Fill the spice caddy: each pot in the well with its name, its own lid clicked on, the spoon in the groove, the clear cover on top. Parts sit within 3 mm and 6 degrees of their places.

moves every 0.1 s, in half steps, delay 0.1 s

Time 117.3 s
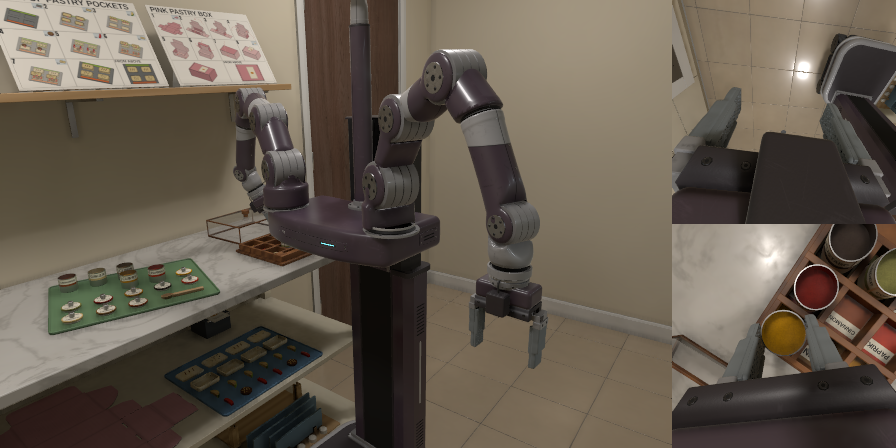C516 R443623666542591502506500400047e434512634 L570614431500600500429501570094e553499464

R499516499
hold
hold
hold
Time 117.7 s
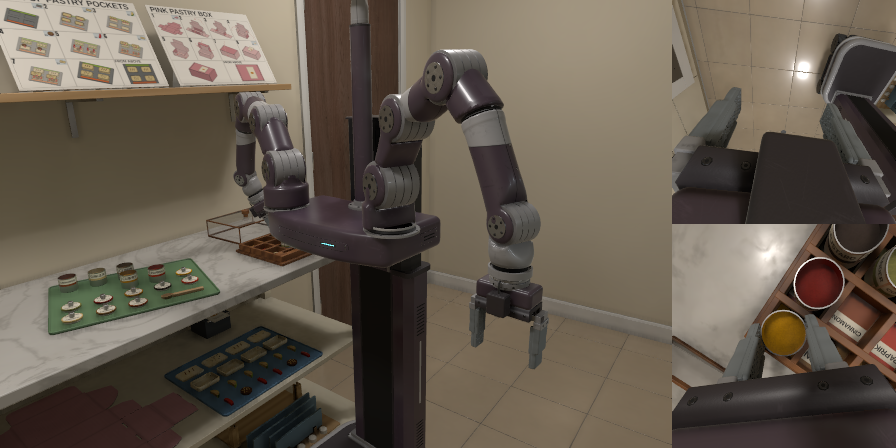C516 R443625666542591503506501400047e433513634 L570614430500600500429500570094e553499464

R500502500499500501510
R500502500499500501508
hold
hold
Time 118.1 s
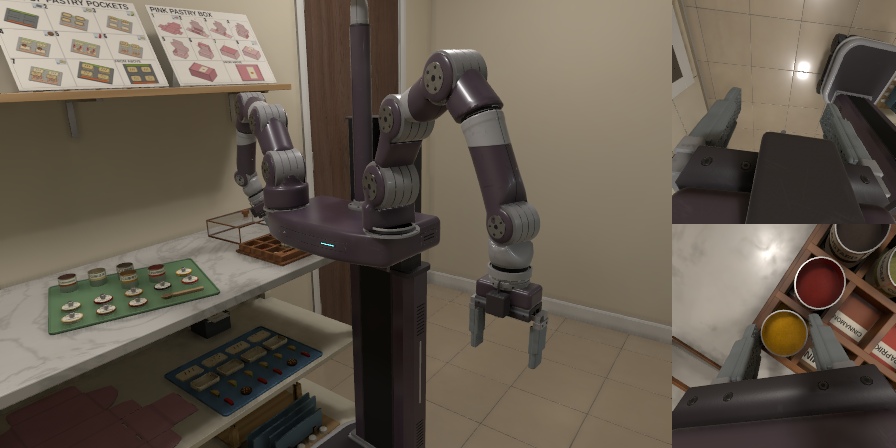C516 R443625666542591502506500400055e434513635 L570614431500600500429501570094e553499464

R500494497
R499472496
R490450493500496500500
R462456476500478500500
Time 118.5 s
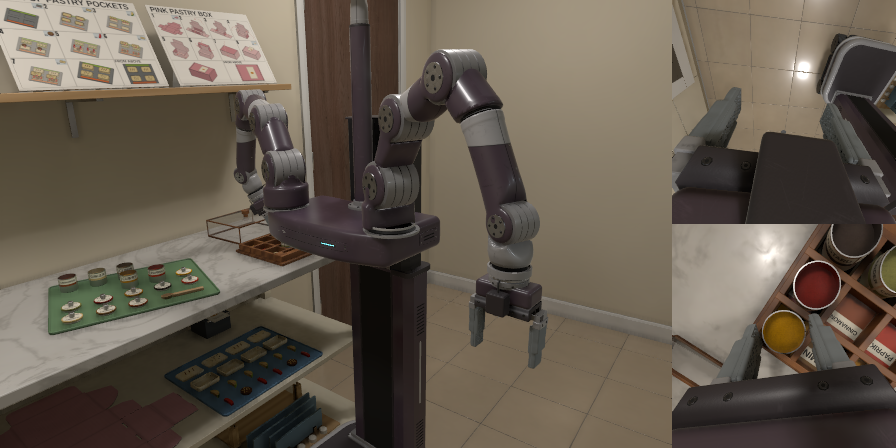C516 R442620666542591503507500400055e434508632 L570614431500600499429501570094e553498464

R433476456500462500500
R419490448500454500500
R415498444499452499503
R412500444499452499500
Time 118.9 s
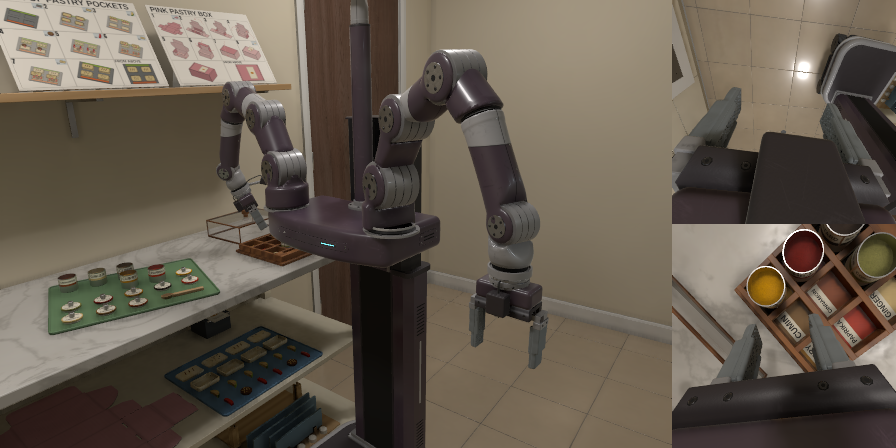C516 R426616655539591517539500408058e425504620 L570614430500600500429501570094e553498464

R412500444499452501500
R412500444499452501500
R413502442499452501500
R412502444499450501500
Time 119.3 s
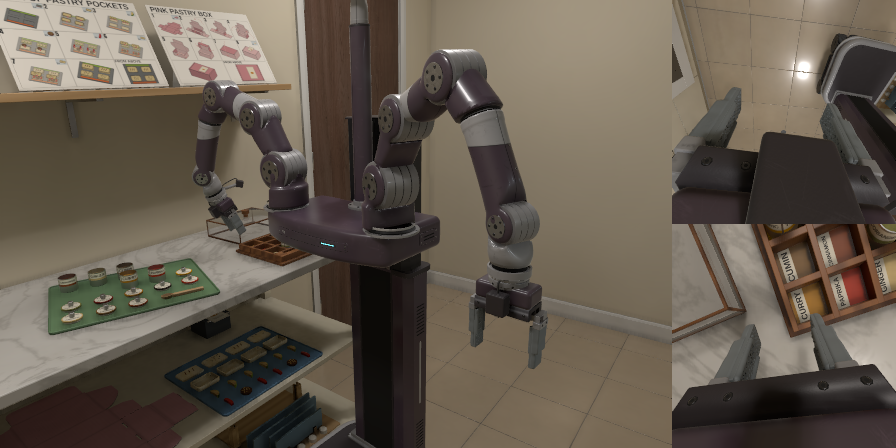C516 R406616643531590530570500428058e415503608 L570614430500600500429501570094e553498464

R411500442499450501500
R411500442499452501500
R411502442499452501500
R411502442499452501500
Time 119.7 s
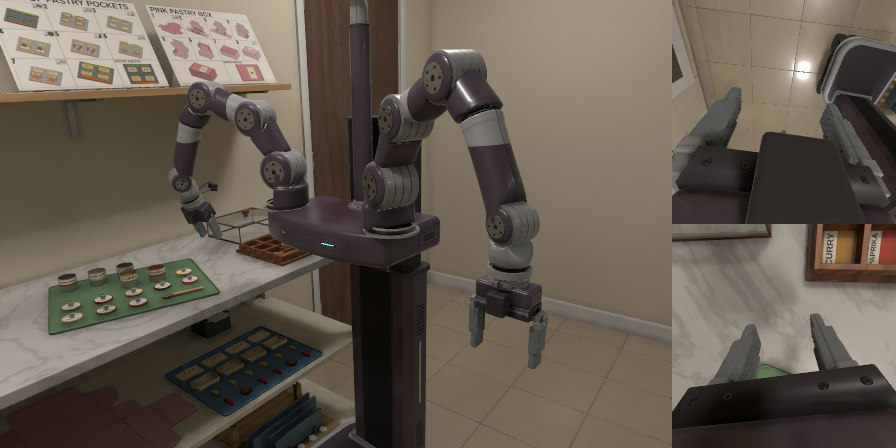C516 R386616630518590539591500459058e408505596 L570614430500600500429501570094e553499464

R409500441499450501503
R408500442499450501500
R409500441499450501500
R408500440499450501500
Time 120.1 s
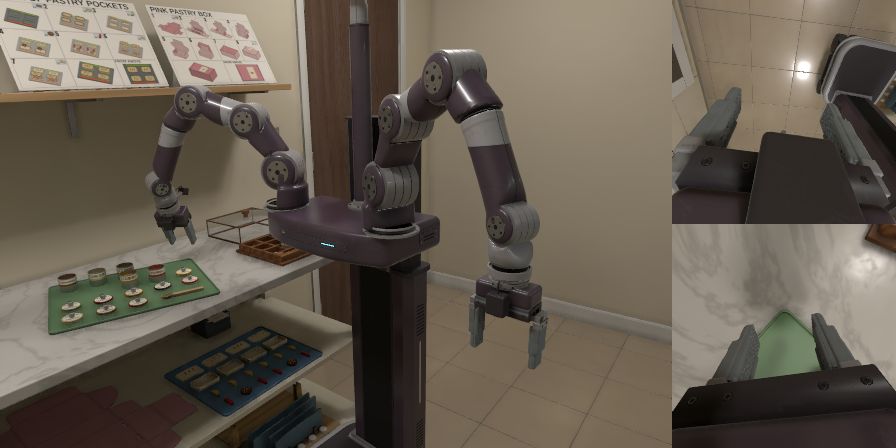C516 R366616617502590543600500496061e403507586 L570614430500600500429501570094e553499464

R409502438499452501500
R409502438499452501500
R411500440499450501500
R411500440499450501500
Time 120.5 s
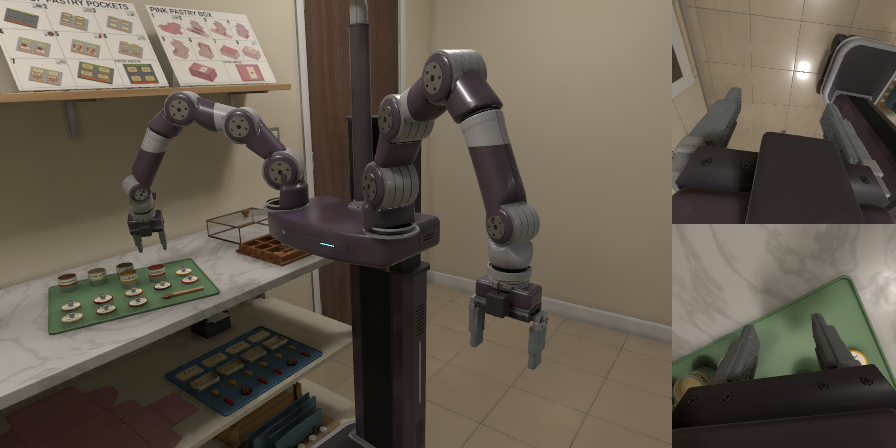C516 R346617603487591540595499533061e398511579 L570614430500600500429500570094e553499464

R409500438499450501500
R408500437499450501500
R411500437499450501503
R411498437497450503500
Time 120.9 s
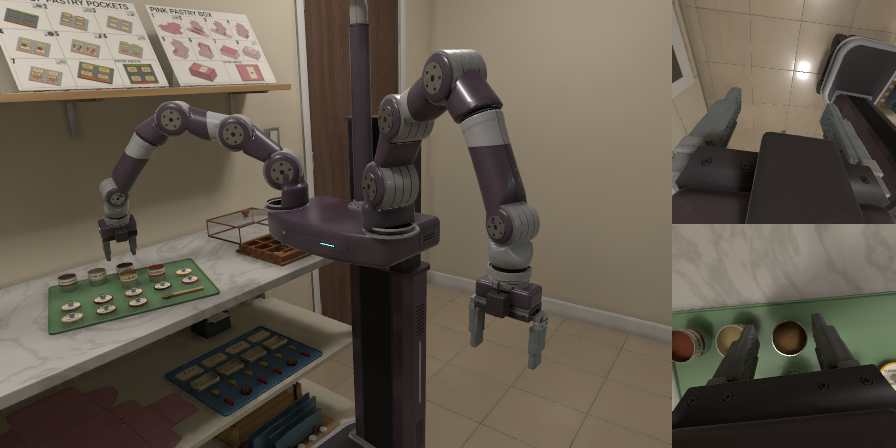C516 R326617589474591533576499565064e393518573 L570614430500600500429500570094e553499464

R411498437497450503500
R413500437499452501500
R416500440499454501500
R432500449497460503500
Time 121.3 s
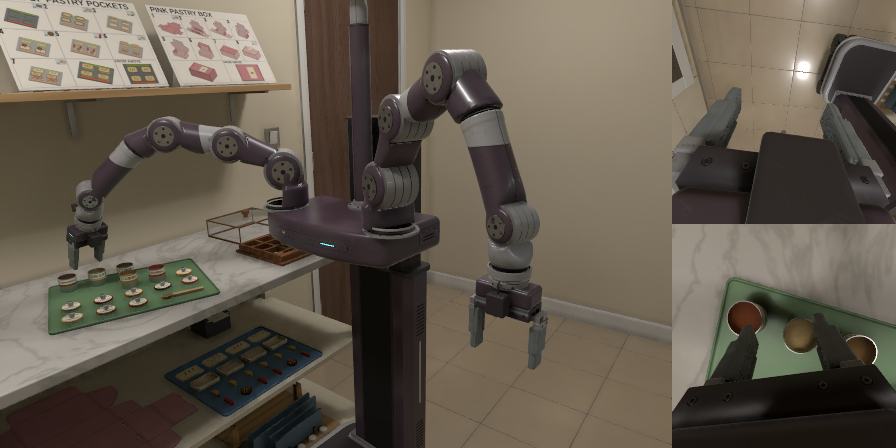C516 R307617575464591521548499588064e387530570 L570614430500600500429500570094e553499464

R450498465497470503500
R473498482500484503500
hold
hold
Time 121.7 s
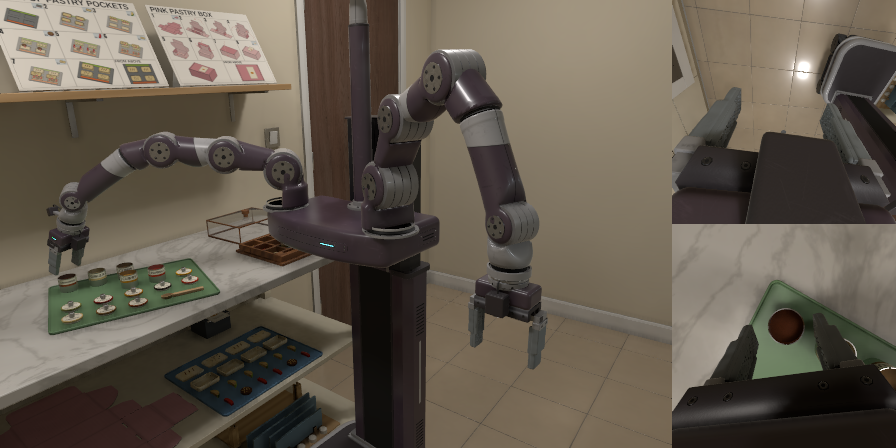C516 R300617570461591515535499594064e385536568 L570614430500600500429501570094e553498464

R500498503499500501500
hold
hold
R501518501
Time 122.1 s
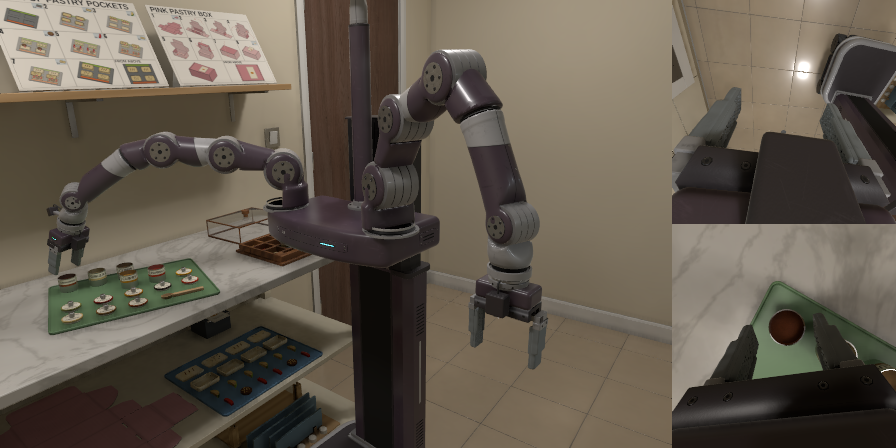C516 R300617570461591515535500594064e385536569 L570614430500600500429501570094e553499464

R500538503499498501500
R499542504
R499536504
R503522503
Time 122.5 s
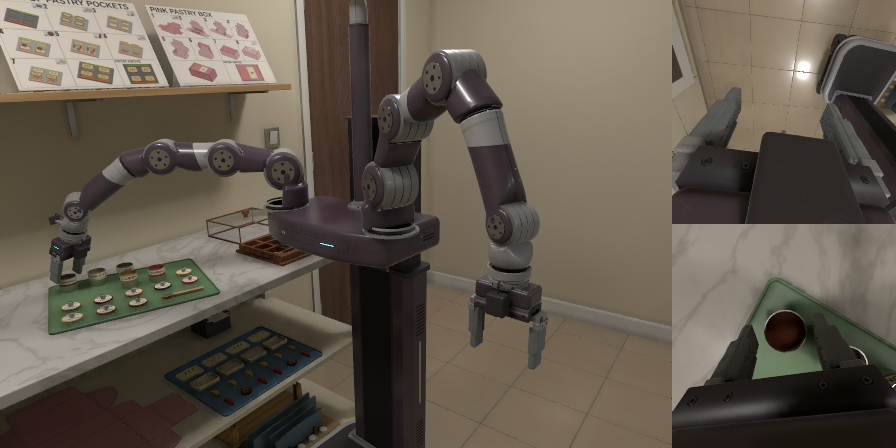C516 R300626571460591514535500594064e384542569 L570614430500600500429501570094e553499464

hold
R501498501
hold
hold
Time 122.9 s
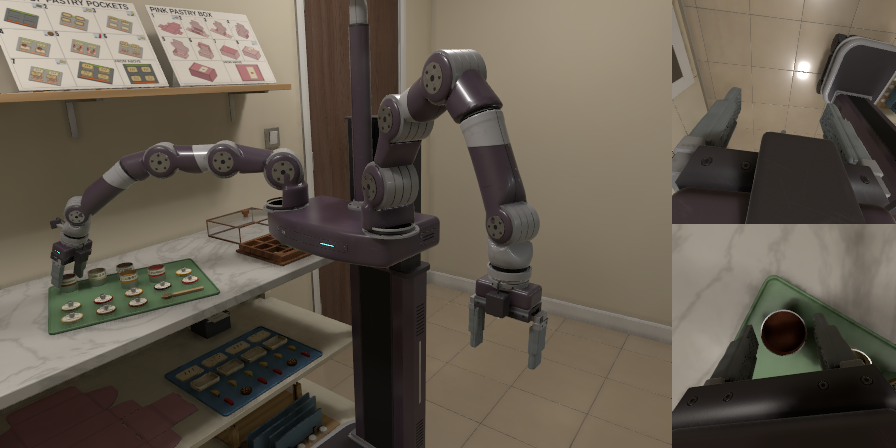C516 R300627571460591514535501594064e384543569 L570614430500600500429500570094e553498464

R501498501500500500460
R501498501500500500460
R501498501500500500460
R501498501500500500490
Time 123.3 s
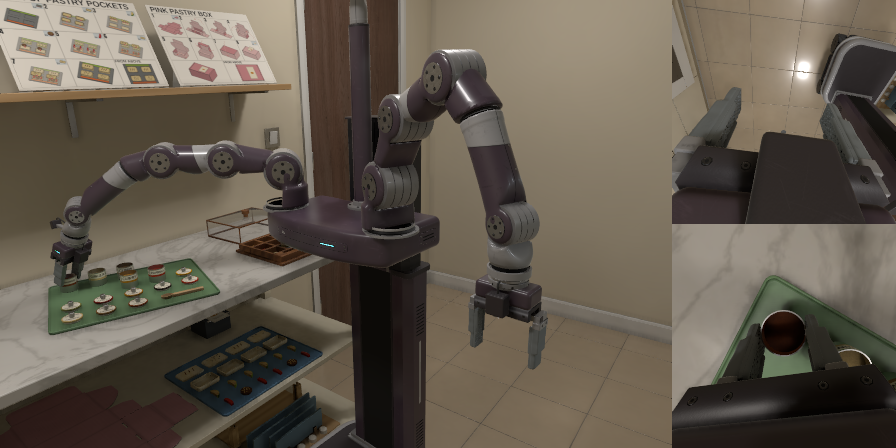C516 R300627571460591514535500594047e384543569 L570614430500600500429501570094e553499464

R501492501500500500490
R501468501500500500490
R506442503500504500500
R526430514501516499500
R548436531501528499500
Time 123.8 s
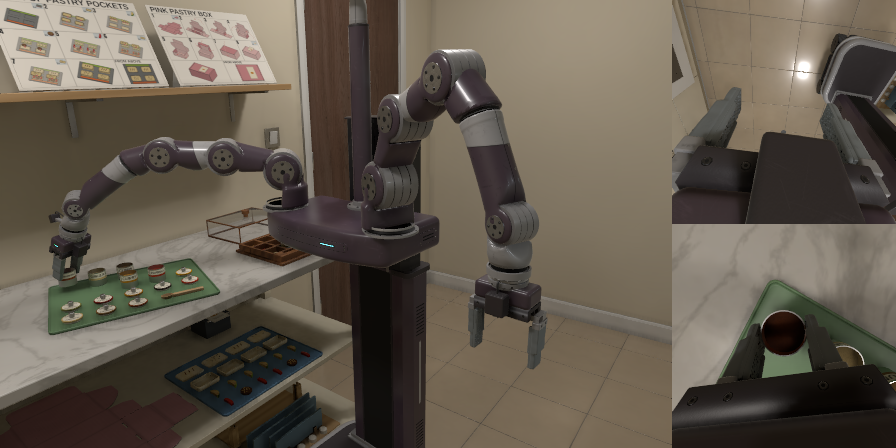C516 R301618572460591515537500593047e386533569 L570614430500600500429501570094e553498464

R574460548501542499500
R592484560501554499500
R598496563501560499500
R599498562500560497500
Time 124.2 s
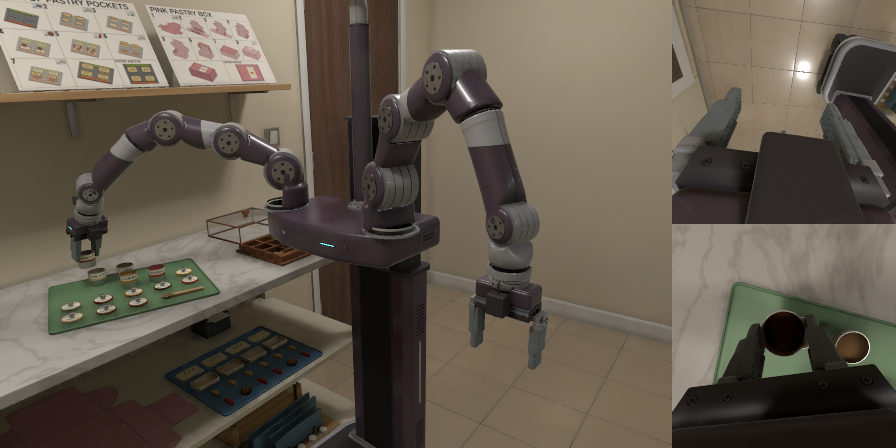C516 R317611582467590528566501575047e393518571 L570614430500600500429501570094e553498464

R601498560500560497500
R602498562501560499500
R601498560501558499500
R601498560501560499500
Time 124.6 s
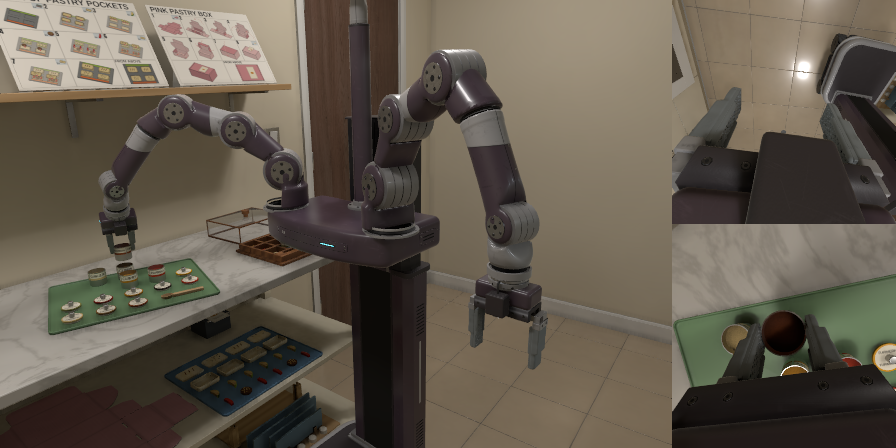C516 R339611595483591538592501539047e399509575 L570614430500600500429501570094e553499464

R602500559500560497500
R602500559500560497500
R602498559503560497500
R602498556501560499500
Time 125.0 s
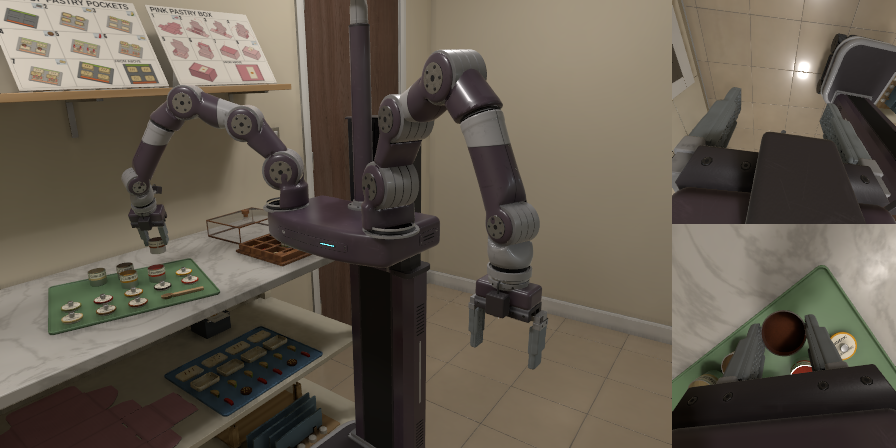C516 R361611608502591542600501494047e404504582 L570614430500600500429501570094e553499464

R601498555500558497500
R601498555500558497500
R601498555501560499500
R602500553501560499500
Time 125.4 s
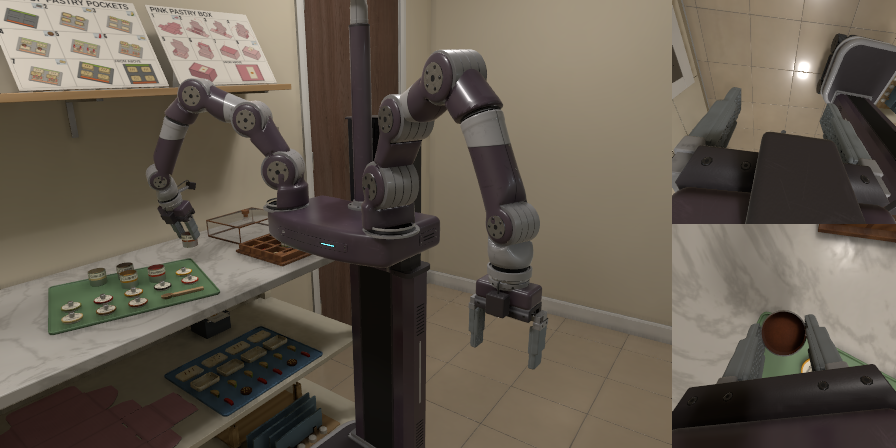C516 R384611620520591536588500452047e409501591 L570614430500600500429500570094e553499464

R601500552501560499500
R599498550500560497500e524490558 Le499500501
R598498552500560497500
R596500550501558499500
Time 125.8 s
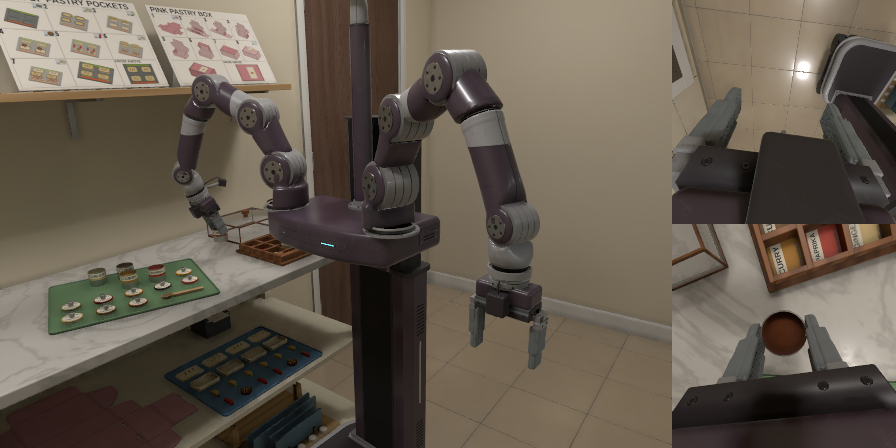C516 R405611631534591524557500418047e416499604 L570614430500600500429500570094e553499464

R596500550501558499500
R591498548501556499500
R575498538501546499500
R555498527501534499500
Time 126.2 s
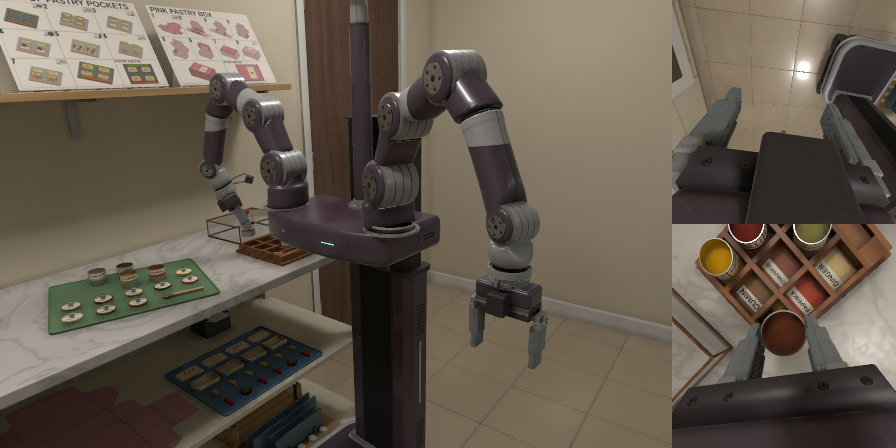C516 R426612642541591507518500402047e426498616 L570614431500600500429500570094e553499464

R530498515501520499500
hold
hold
hold
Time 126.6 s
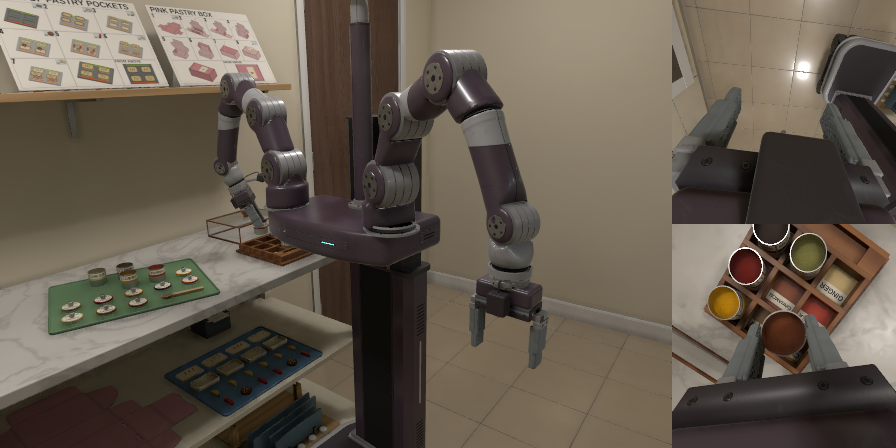C516 R431611644542591503506500400047e428499618 L570614431500600500429500570094e553499464

hold
hold
R524502501e516502499 Le497506506
R550504501
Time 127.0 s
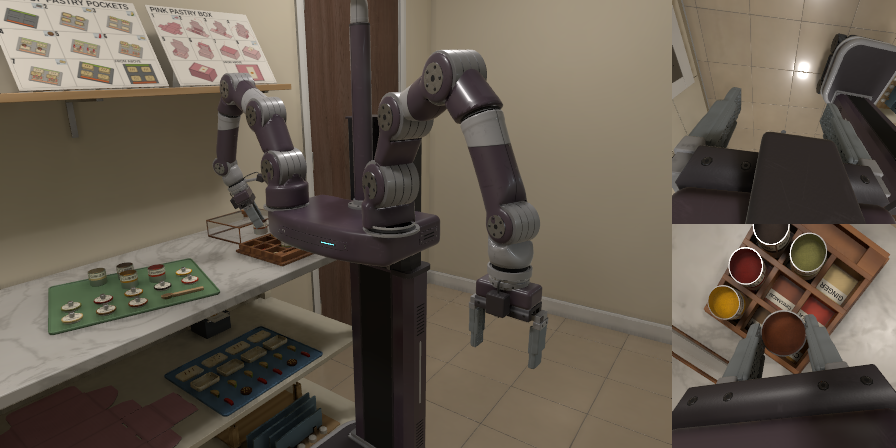C516 R433612645542591503506500400047e429499618 L570614430500600500429501570094e552499465

R558508501
R551516500500498497500
R531528500
R511532500
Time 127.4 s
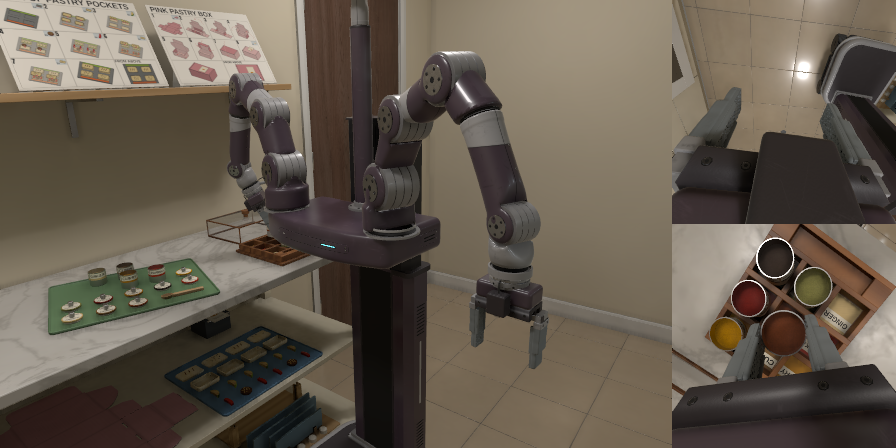C516 R444616645542591503507500400047e434500621 L570614430500600500429500570094e552499465

R501534499
R499532499
R500530500
R500526500
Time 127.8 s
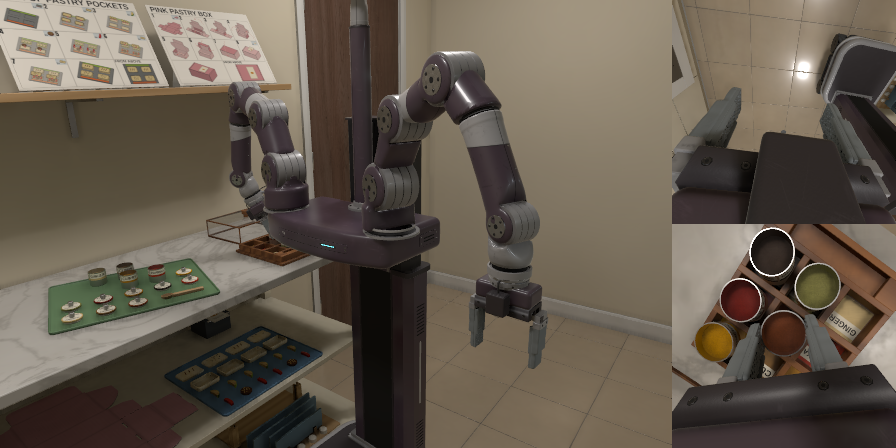C516 R444623645543590503507500400047e431506625 L570614431500600500429500570094e552499465

R499516499
hold
hold
hold
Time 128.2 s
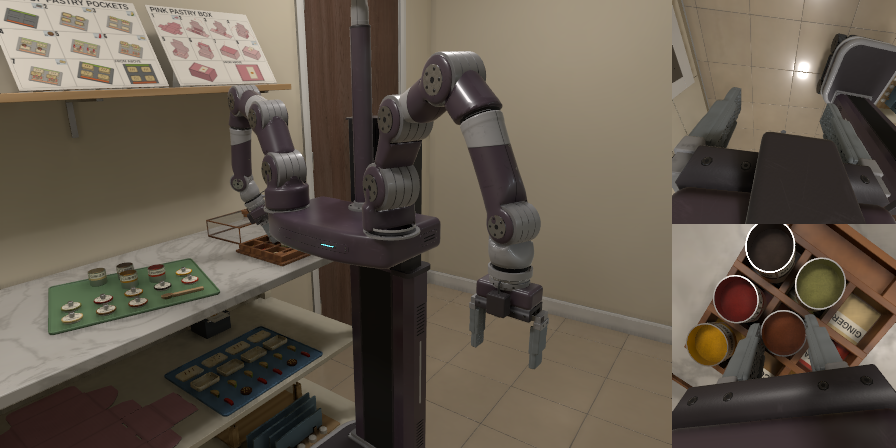C516 R444625645542590503507500400047e431508625 L570614430500600500429500570094e552499465

R499502499500500500510
R499502499500500500508
R500496500
R500468500
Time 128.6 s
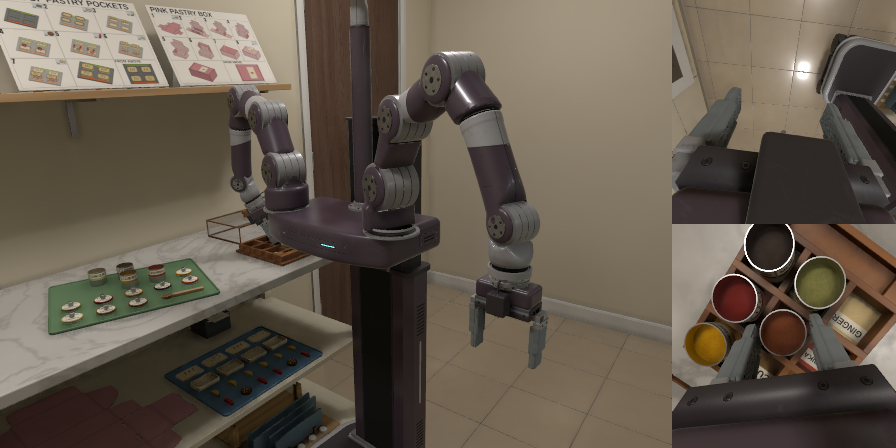C516 R444625645543590503507500400055e431508625 L570614431500600500429501570094e552499465

R494444497499498501500
R465448482499482501500
R433466465499464499500
R411484457500452497500
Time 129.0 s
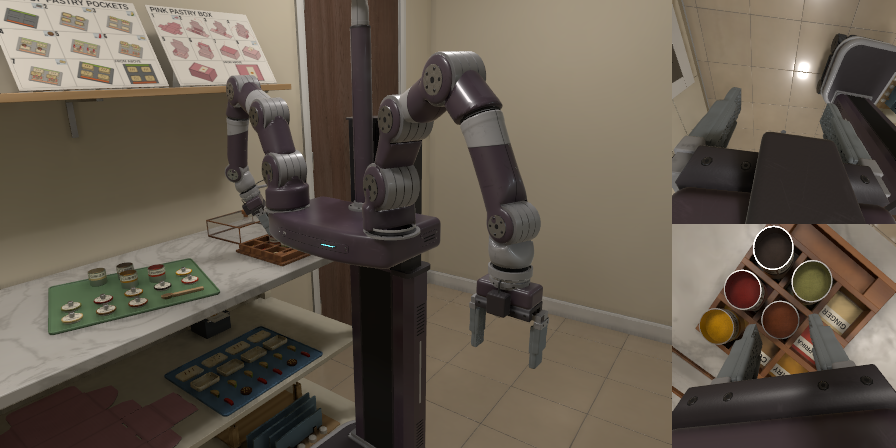C516 R437615641541591509521500402055e429499616 L571614431500600500429500570094e552499465

R402496454500448500503
R401500452499448501500
R401500452499448501500
R401500452499446501500
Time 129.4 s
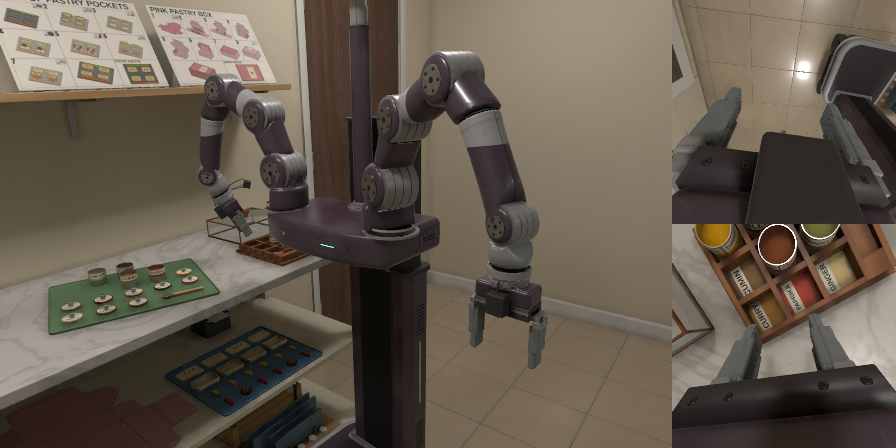C516 R415615631535590525558500418055e418499602 L570614430500600500429501570094e552499465

R399500451499446501504
R398502450497446500500
R398502450497448500500
R398500450499448501500
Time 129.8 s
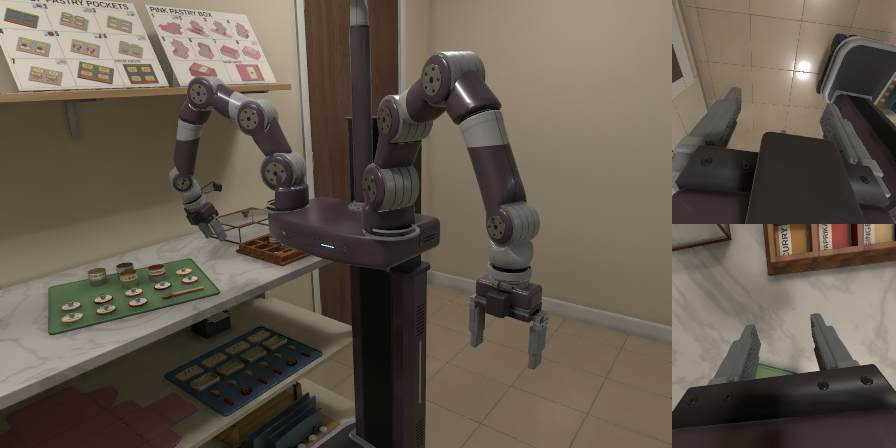C516 R392615620523590536585499448059e410502591 L570614430500600500429501570094e552499465

R395500450499446501500
R397500448499444501500
R397500448497446503503
R397500448497446503500
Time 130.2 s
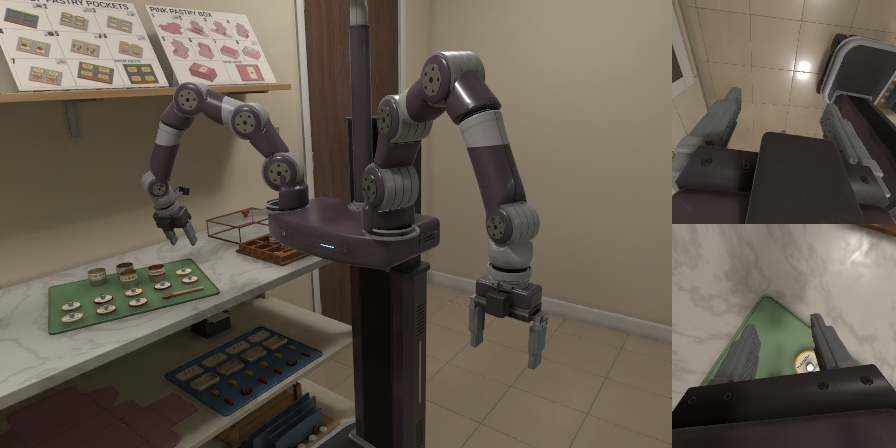C516 R370615608507590542599499486062e404505581 L570614430500600500429500570094e552499465

R395500447499446501500
R397500445499446501500
R397500445500446503500
R397500445500450503500
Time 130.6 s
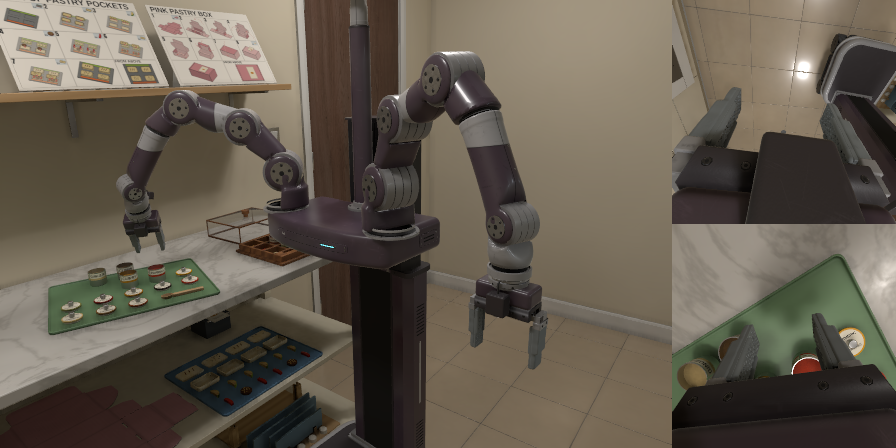C516 R347615597490590541596499527062e398511575 L570614430500600500429500570094e552499465

R398502444499454501500
R399506445499464501500
R404508447497474503503
R422510456497484503500
